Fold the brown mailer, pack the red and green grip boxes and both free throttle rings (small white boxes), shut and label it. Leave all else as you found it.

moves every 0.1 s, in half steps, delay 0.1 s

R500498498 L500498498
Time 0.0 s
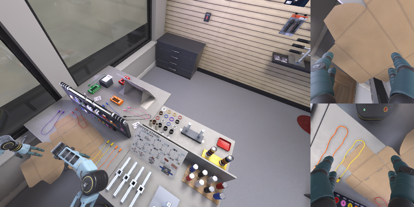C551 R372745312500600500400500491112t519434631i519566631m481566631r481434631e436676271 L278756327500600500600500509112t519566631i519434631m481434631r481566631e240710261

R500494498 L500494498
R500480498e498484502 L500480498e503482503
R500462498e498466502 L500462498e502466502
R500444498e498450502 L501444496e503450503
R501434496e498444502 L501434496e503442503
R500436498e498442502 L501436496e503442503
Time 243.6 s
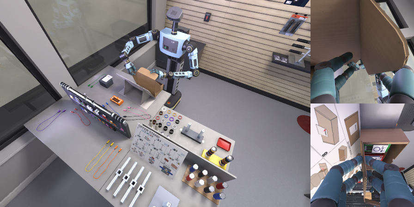C551 R449739542544583466559502581000t519496631i519509631m481509631r481496630e444693635 L497727526402485486512402516044t519533630i519472631m481473631r481536630e625739554

Lr500499500
Lr500496501
Lr500493501
Lr500492501
Lr500491500
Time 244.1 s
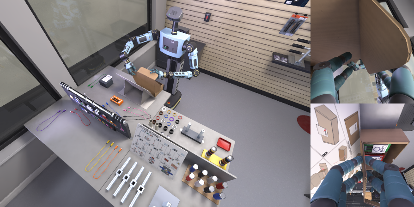C551 R449739542544583466559502581000t519496631i519509631m481509631r481496631e444693635 L497727526402485486512402516041t519529631i519471631m481471631r481538630e625738554

Lr500490500
L514492503509502494500r500490500
L538482506525502481500r500491500
L564466507542502468500r500492500
R504496501 L585456506551500460500
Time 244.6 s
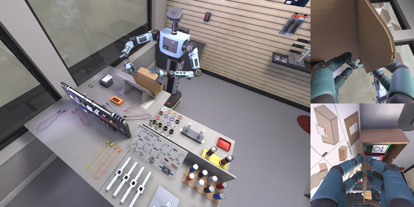C551 R449739542544583466559502581000t519496631i519509631m481509631r481496631e444693635 L499725527401491487508401509041t519529631i519471631m481471631r481529631e628734549

L591456495557498455500r500498500
L588464482555496454500r500502501
L580468472552496456500r500503501
L571474462550496457500r500503500
L564482448548494459500
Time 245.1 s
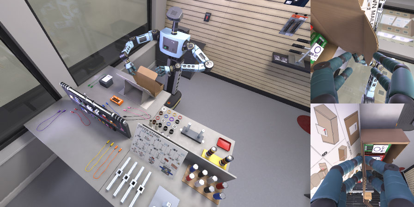C551 R449739542544583466559502581000t519496631i519509631m481508631r481496631e444693635 L515718525404525488479406473042t519529631i519471631m481471631r481527631e643697526

L556490438545494461500
L551496433545496461500r500501500
L552502419551496454500
L560508402563496444500
L548512392571494437500
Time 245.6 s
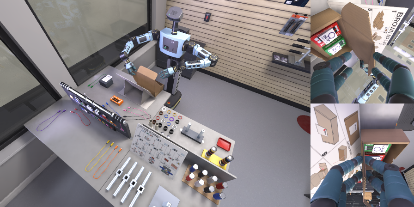C551 R449739542544583466559502581000t519496631i519509631m481508631r481496631e444693635 L527719510417556496456430444041t519529631i519471631m481471631r481529631e648681527

L520514388576494432500
L481518396571492433500
L450520410562492438500e309490429
L445518439543494454500
L462510469522496472500
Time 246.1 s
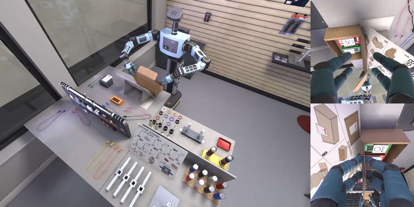C551 R449739541544583466559502581000t519496631i519509631m481508631r481496631e444693635 L528724489447580528440488421041t519529631i519471631m481471631r481529631e626680515

hold
hold
L500500502500498498500
hold
hold
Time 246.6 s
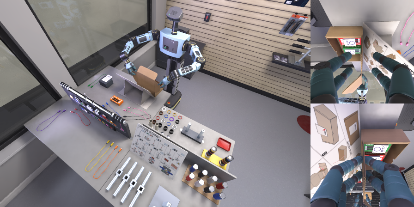C551 R449738542544583466559502581000t519496631i519509631m481508631r481495631e444693635 L524724486454583532440498420041t519529631i519471631m481471631r481529631e613679513

hold
Rt500515493i500474485m500472482r500523486 L496508507t500495500i500505500m500505500r500495500
Rt500513494i500476486m500474484r500521488 L492518510
Rt500512494i500478487m500476485r500519489 L485530515t500495500i500506500m500505500r500495500
Rt500511494i500479488m500477486r500518490 L482536517t500495500i500506500m500505500r500495500
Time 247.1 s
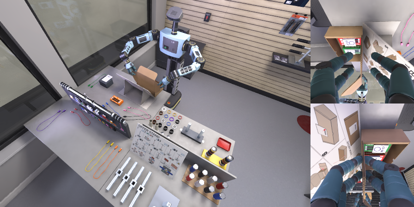C551 R449739542544583466559502581000t519496631i519509631m481508631r481495631e444693635 L523726487454583532440498420034t519525631i519475631m481475631r481525631e612679512

Rt500511495i500480489m500478487r500517490 L482538517t500495500i500506500m500505500r500495500
Ri500481490m500479487r500517491 L482536517t500495500i500506500m500505500r500495500
Rt500510496m500479488 L482536517t500495500i500506500m500505500r500495500
Ri500482490m500480488r500516491 L482534517t500495500i500506500m500505500r500495500
L485532515t500495500i500506500m500505500r500495500
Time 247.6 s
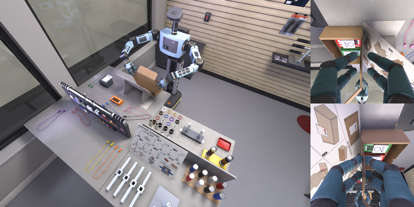C551 R449739542544583466559502581000t519495631i519509631m481508630r481495631e444693635 L519734490454583532440498420018t519517631i519483631m481481631r481518631e610682512

Ri500482491 L487526514t500495500i500506500m500505500r500495500
Rm500480489r500516492 L492518510t500495500i500506500m500505500r500495500
Lt500495500i500506500m500505500r500495500
Lt500495500i500506500m500505500r500495500
Lt500495500i500506500m500505500r500495500
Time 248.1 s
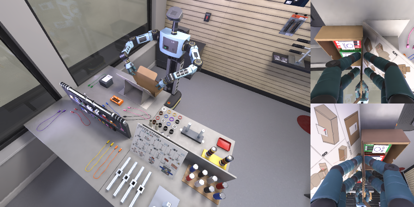C551 R449739542544583466559502581000t519495631i519509631m481508630r481494631e444693635 L517739492454583532440498420003t519510631i519491632m481488631r481511631e608685512

Lt500497500i500501500m500505500r500495500
Lt500500499m500505500r500495500
Lt500496498i500507497m500504498r500496498
R503498503500506500500 L502498502500494500500t500492496i500515493m500511494r500491495
R510498510500530500500 L508500512500470500500t500487494i500521489m500517490r500485491
R520498521498558500500 L513500523500442500500m500517491r500484491e564482506
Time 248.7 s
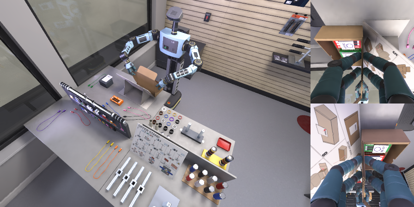C551 R449739542544583466560502580000t519495631i519509631m481508630r481494631e444693635 L517739492454583532441498419000t519508631i519493632m481492631r481507631e608685512

R529498527498578500500 L517498536500422500500i500519490
R537498528497588497500 L518498543500412502500r500485492
R540498523497592495500 L511498545502408502500
R541498517497592495500 L505498546503408505500
R545498510497592495500i500484492m500481489 L496500546503408505500
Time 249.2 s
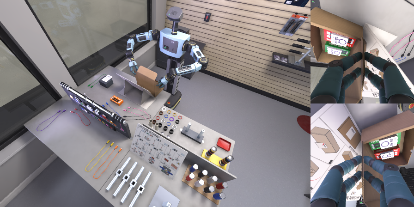C551 R453739545521583449591503542000t519495632i519508630m481508631r481495631e442692650 L519739497445583505486497401000t519508631i519494631m481493631r481506630e622681514

R546498504497592495500 L490500545503408505500
R547498498497594497500 L485500544501406504500
R546498494495594497500e505516440 L481500541501406506500e433502486
R547502492490594500500e510526422 L479502542496406509500
R548506496483590504500 L482508545488410516500i500518491m500514493r500483492
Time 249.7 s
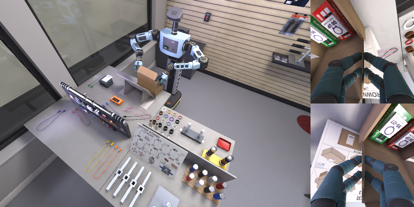C551 R461739547487582445598501480000t519495632i519508631m481508630r481494631e442693649 L518739505451582472548499412000t519508631i519494631m481494630r481508630e620679514

R552522513464572517500 L499522553473428529500
R555538532447552530500 L516538561456448542500
R552554546434528541500 L530556562442474551500
R548568553428510548500 L537570559433492555500e466598517
R541574550430498551500 L536576553431502553500e466604525
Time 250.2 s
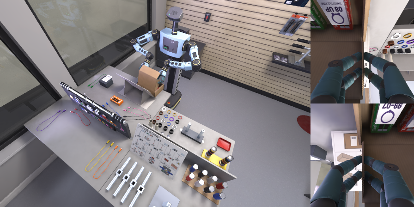C551 R470743550451563440578500438000t519495632i519508631m481508630r481494631e446703640 L519744514456563436582499443000t519508631i519494631m481494630r481507630e606688513

R534574544438492550500 L532576544435508545500e478610534
R526554530457490538500i500483491m500482491r500517491 L522556531455508531500e489588532
L514532519474504517500
R510512508490496510500
hold
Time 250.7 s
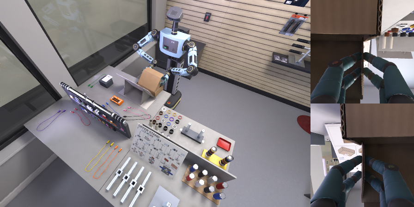C551 R475754557441521422580499440000t519495632i519508631m481507630r481493632e452716644 L524755521442521421581501441000t519507631i519494631m481494630r481508631e603705518

L502502502496500499500
L502502502
hold
hold
Rm500484491 Lt500494498i500510496m500507497r500491496
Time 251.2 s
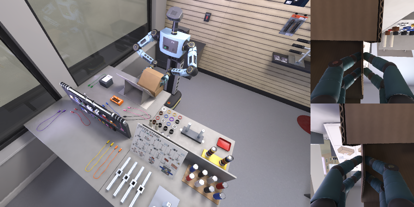C551 R476755557441519421580499440000t519495632i519509631m481507630r481493632e452716645 L524755521441519421580501440000t519508631i519494632m481494630r481508631e603707518

Lt500501500i500501500m500499500r500499500
Lt500502500i500498500m500498500r500502500
Lt500504500i500496500m500496500r500504500
Lt500510499i500487499m500490500r500509499
Lt500523499i500477499m500478501r500523499
Lt500533498i500468499m500468500r500534498
Rr500519490 Lt500528499i500472499m500470500r500528499
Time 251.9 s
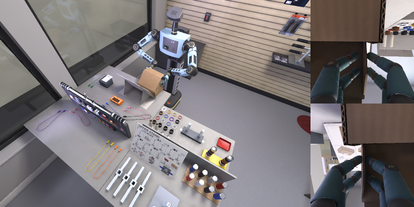C551 R476755557441519421580499440000t519495632i519508631m481507630r481493631e452716644 L524755522442519421580500440021t519520631i519482632m481484631r481519631e602707518

Lt500515500r500517500
hold
Lt500500501i500496500r500502500
hold
hold
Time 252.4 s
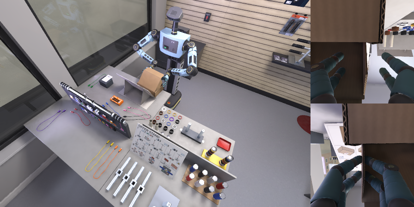C551 R476755557441519421580500440000t519495632i519508631m481507630r481493631e452716644 L524755522442519421580500441075t519546631i519454631m481455631r481546631e602707518

hold
L510496512e509508504
L525492534e528526512
L543486556e545538520
L555482569e553548528
L565484551e572538528
L575492512e595512522
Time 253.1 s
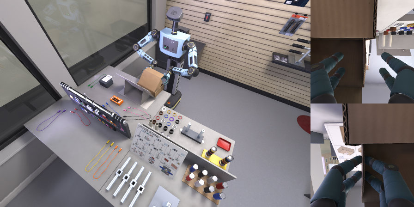C551 R476755557441519421580500440000t519495632i519508631m481507630r481493631e452716644 L529754529442520421580500440075t519546631i519454631m481455631r481546631e608712521

L575498467502500498500
L564504428509500494500
L537504402522500482500
L506500385539498469500
Rt499511494i500484491m500484491 L483486386556500457500
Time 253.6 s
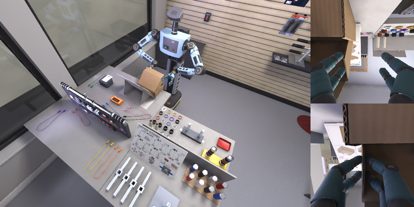C551 R476755557441519421580500440000t519495632i519508631m481507630r481494631e452716644 L541754523442525422580499440075t519546631i519454631m481455631r481546631e627707522

L467470403569502447500
L461448432570514439500
L462430465565528436500e473404472
L469418491555546434500
L475410511544562436500
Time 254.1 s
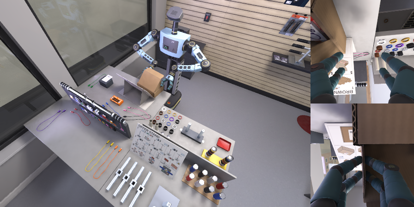C551 R476755557441519421580500440000t518495631i519509630m481509631r481495631e453716644 L537749504459572444576494436075t519546631i519454631m481454631r481546631e631688518

L480408524536572438500
L481410533531578439500
L475416540527582442500
L466424552524584444500
L451440569518586453500
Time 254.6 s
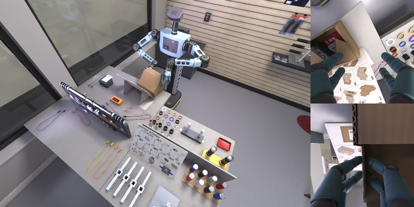C551 R476755557441519421580500440000t518495631i519509630m481509631r481495631e453716644 L532732508478596481535489407075t519546631i519454631m481454631r481546631e620674514

L430460587512586464500
L415480601507584477500e370482505
L408494607503580486500e372488514
L405504609502576492500e379494521
L408512605501570494500e384502528
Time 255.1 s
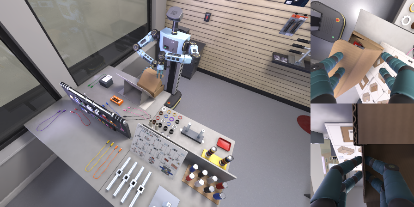C551 R476755557441519421580500440000t518495631i519509630m481509631r481495631e453716644 L519724524497600496475495403075t519546631i519454631m481454631r481546631e596669513

L421526592503556497500e395512531
L442544571503538497500
Rt501511495i500484492m500481490r500516491 L461558551505522497500
L476564536
L484552525
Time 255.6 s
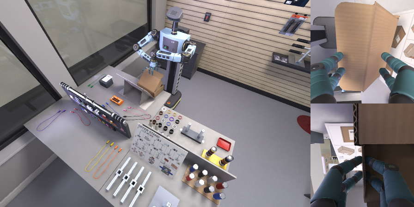C551 R476755557441519421580500440000t518495631i519509630m481509631r481495631e453716644 L504730541500600498442499419075t519546631i519454631m481454631r481546631e577671518

L493534515502500500500
hold
hold
hold
hold
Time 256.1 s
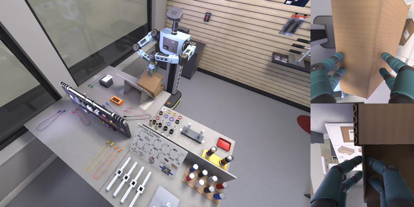C551 R476755557441519421580500440000t519495631i519509630m481509631r481495631e453716644 L502737544501600500441500420075t519546631i519454631m481454631r481546631e573675520

Rt500508497i500487494m500486493r500512494
Rt500503499i500496498m500495498r500504498
Rt500499500i500501500m500501500r500499500
Rt500497500i500503500m500503500r500497500
Rt500495500i500505500m500505500r500495500
Rt500481500i500517500m500517500r500481500
Rt500474500i500528500m500528500r500472500
Rt500475499i500522500m500522500r500474500 Lm500501501
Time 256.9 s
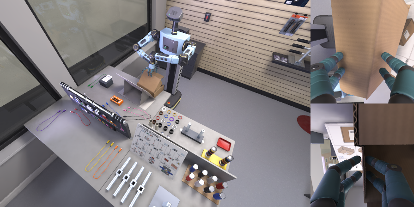C551 R475755557441519421580500440012t519487632i519515631m481516631r481489631e452716644 L502737544500600500441500419075t519546631i519454631m481454631r481546631e574675520

Ri500513500
Rm500504500
Rt500498500m500501500
hold
hold
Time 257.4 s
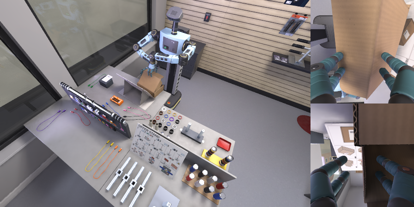C551 R475755557441519421580500440058t519463631i519537631m481537631r481463631e452716644 L502737544500600500441500419075t519546631i519454631m481454632r481546631e574675520

hold
R505498503
R520494521500502500500 Lm500500499
R539490539500504500500
R555484557500506500500
R558484565500508500500e515524505
R526488571e501504523
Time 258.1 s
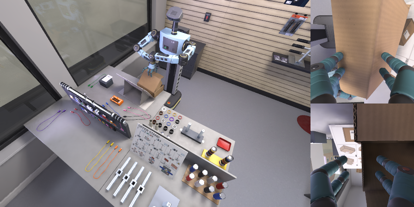C551 R481753563440519423579500439058t519463631i519537631m481537631r481463631e454718645 L502737544500600500441500419075t519546631i519454631m481454631r481546631e574675520

R483496570500504498500
R439504555505502495500
R411508532511500488500
R398512499524494474500
R398514472535486458500 Lm500501501
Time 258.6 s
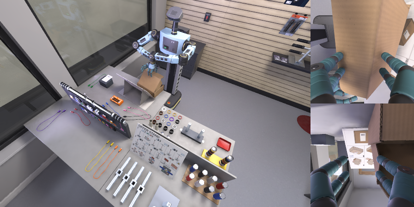C551 R474754574439525424578499437058t519463631i519537631m481537631r481463631e451714655 L502737544500600500441500419075t519546631i519454631m481454631r481546631e574675520

R417516460543476442500
R437514458544468430500
R459512463543464423500
R471508463539464422500
R484506462539468424500e484442478
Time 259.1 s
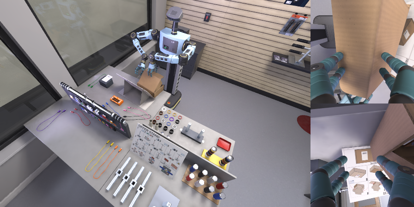C551 R459760567472566431585483449058t519463631i519537631m481537631r481463631e445694668 L502737544500600500441500419075t519546631i519454631m481454631r481546631e574675520

R492508461540474427500
R508512463548482430500
R527520467555490434500e487498397
R540524476553494444500
R538526486542498458500 Lm500500499
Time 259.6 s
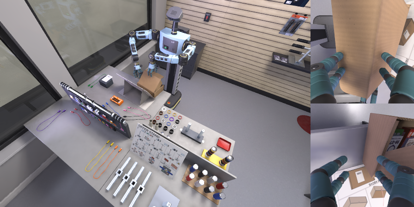C551 R460764561518588455576459450058t519463631i519537631m481537631r481463631e442686658 L501737544500600500441500419075t519546631i519454631m481454632r481546631e574675520

R528526494529498471500
R516528499520500482500
R510522502
R507520504
hold
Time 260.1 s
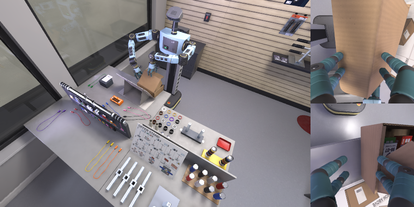C551 R464768560535589470569454444059t519463631i519538631m481538631r481463631e442689647 L501737545500600500441500419075t519546631i519454631m481454631r481546631e573675520

hold
hold
Ri500498501m500498500 L508518493500506500500m500500501
Ri500497501m500497500 L513536488500510502500
L512554484500510502500
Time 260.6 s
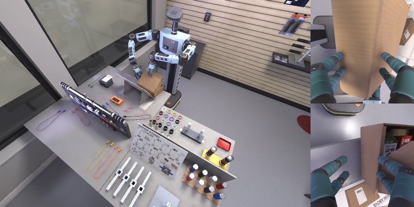C551 R464769560535589470568454444060t519463631i519539631m481539631r481463631e442690647 L502738544500600500440500420075t519546631i519454631m481454631r481546631e574675520

Rm500497501 L504560482502506500500
Ri500496501m500497501 L491558476502504498500
Rm500496501 L480554471m500502500
Ri500496501 L476548468495500505500i500502500m500503500e484516509
L481546473485500513500t500499500m500503500r500497500
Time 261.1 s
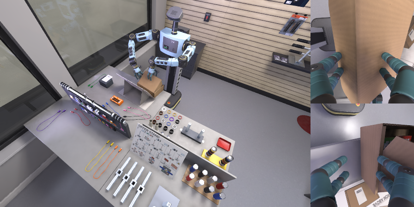C551 R464769560535589470568454444059t519463631i519538631m481538631r481463631e442690647 L501749540501600501436501423079t519546631i519451631m481451631r481546631e574681520

L494546489475500521500t500495500i500511501m500510501r500491501
Ri500496501 L509544506472500525500t500494500i500513501m500512501r500490501
Rm500496501 L520536521480500518500i500513501
L528528531490500508500i500509500m500508500
L533520538505500497500t500496500i500506500m500505500r500492500
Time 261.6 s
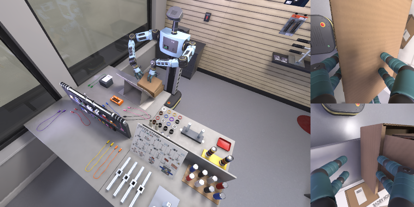C551 R464769560536588470568453444059t519463631i519538631m481538631r481463631e442690647 L500757540488598486438482424072t519544631i519456631m481456632r481544631e575682519

Ri500495501 L536512542513500488500t500497500i500502500m500501500r500493500
L536510542519500486500t500498500i500499500m500499500r500495500
L534512540522500484500i500499500m500500499r500499500
Ri500495500m500495500 L531520535520500484500t500501500i500499500
L526526530515500487500i500499500m500499500r500501500
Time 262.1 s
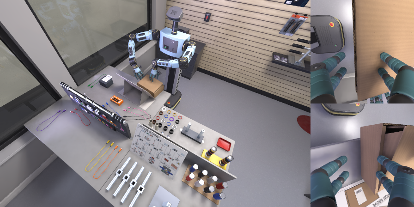C551 R464768560536588470568453444059t519463631i519538631m481538631r481463631e442690647 L507760547495600494437492423069t519543631i519458631m481458631r481543631e576684519

L518530520510500492500
Ri500495500 L512530511i500498500
Lm500499500
Ri500494500 L504512501502500498500
Rm500495500 Lt500501500m500499500
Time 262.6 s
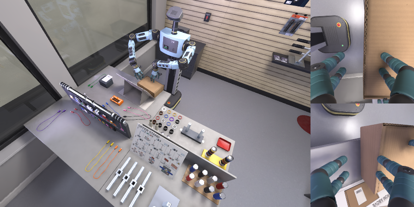C551 R464768560536588470568453444059t519463631i519538631m481538631r481463631e442690647 L510764551499600500436499423071t519544631i519457631m481456631r481545631e576688519

Li500499500r500499500
hold
L502504500
R504514501e502510492
Re506532501 Le496496501
Ri500494501e510550508
Rm500495501e516564514
Re518564512
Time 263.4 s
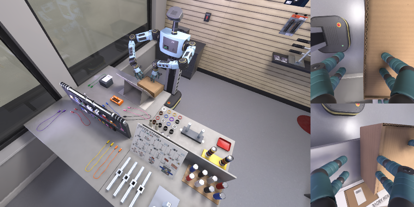C551 R464768560536588470569453444058t519463631i519537631m481537631r481463631e442693648 L510765551499600499437499423073t519545631i519456631m481456631r481546631e576687519

Rm500496501e522566513
Re525568509
Rt500501500i500495500m500495500r500501500e529570508
R501494504t500512500i500499500m500487500r500512500e525558507 L502482498i500499500m500499500r500499501
R499458504505500505500i500500499m500488500e513528507 L502448498t500501501i500497500m500498500r500501501
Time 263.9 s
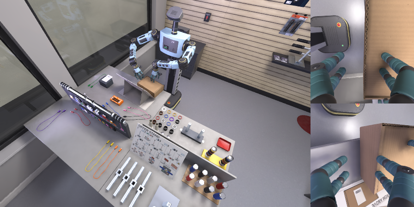C551 R464768560536588470569453444057t519463631i519536631m481536631r481463631e446705651 L510765551499600499437499423073t519545631i519456631m481456631r481546631e576687519

R479438510503490517500t500512500i500501500m500501500r500512500 L507426475500490500500t500502501i500496500m500496500r500502501
R451432518497478534500t500502499i500491499m500494498r500504499 L517422440500476500500r500503500
R427450527494466550500t500506498i500482498m500488497r500510497 L528438406500462500500t500502500
R412472528491458560500t500502500i500495500m500495500r500502500 L534458378500454500500
R404488531491454563500i500496501m500496501 L537474365500448500500
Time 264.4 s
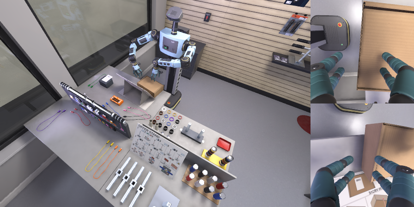C551 R458759562526593473579464451038t519475630i519529631m481527630r481476631e447706654 L511753543499600500445500417079t519548632i519453632m481452631r481548632e581681516

R400496530491454563500i500498500m500498500r500502500 L538482359500446498500
R399498532491454563500t500506499i500489498m500490498r500510498 L538484359500446498500e553492489
R401498534491454563500t500499500i500498500m500499500r500499500 L538484361500446500500e540490492
R401500534490454565500i500500501m500502501 L536484369498448500500
R401500534490454565500t500497501 L533486382498454500500
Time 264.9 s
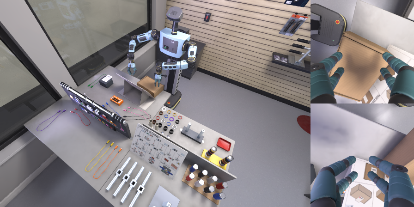C551 R437758568493595469598501482024t519480630i519520630m481519630r481483630e445700662 L518749516500600501478501402080t519548631i519452631m481452631r481548631e594679513

R399500534490454565500 L527490414498466500500
R398500536491454563500 L515494450
R398500536489454563500 L508498479
R398502536489454563500
R398502536488454565500
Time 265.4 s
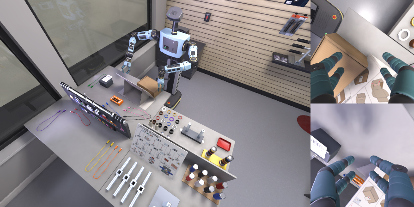C551 R415758574465583456589543511030t519477631i519523631m481523631r481477631e446694672 L523747499500600501501501400080t519548631i519452631m481452631r481548631e597679512

R398502536488454565500
R398502536490454565500
R398502536490454565500
R403502533489454561500
R412504528490456557500
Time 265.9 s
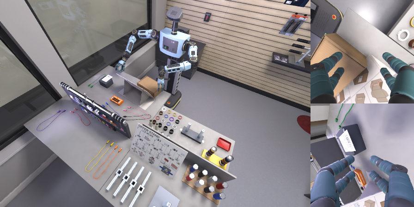C551 R393758580450559436554578530030t519477631i519523631m481523631r481477631e448691679 L523747499500600500501500400080t519548631i519452631m481452631r481548631e597679512

R435508529495466542500
R460512526499482524500
hold
hold
hold
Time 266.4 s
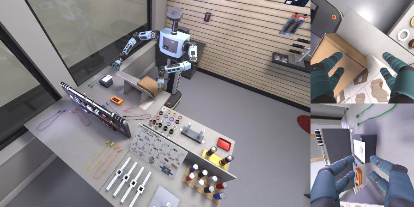C551 R380758584452543424524590536030t519477631i519523631m481523631r481477631e451700679 L523747499500600500501500400080t519548631i519452631m481452631r481548631e597679512

hold
R492516482491500506500 Lt500494500i500506500m500506500r500494500
R479534465483500513500 Lt500489500i500511500m500511500r500489500
R468552450476500515500 Lt500489500m500511500r500489500
R461558443476500515500 Lt500489500i500511500m500511500r500489500
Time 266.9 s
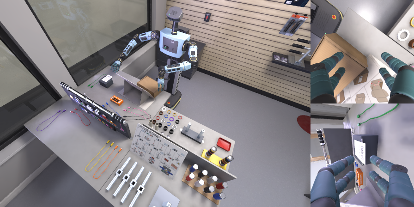C551 R379760582451538422521592532030t519477631i519523631m481523631r481477631e453707677 L523747499500600500501500400070t519543631i519457632m481456631r481544631e597679512

R467550444483500513500 Lt500488500i500511500m500511500r500489500
R477536446 Lt500488500i500512500m500512500r500488500
R483518454495502503500 Lt500488500i500512500m500512500r500488500
R486508462 Lt500487500i500513500m500513500r500487500
R491502476 Lt500494500i500512500m500512500r500487500
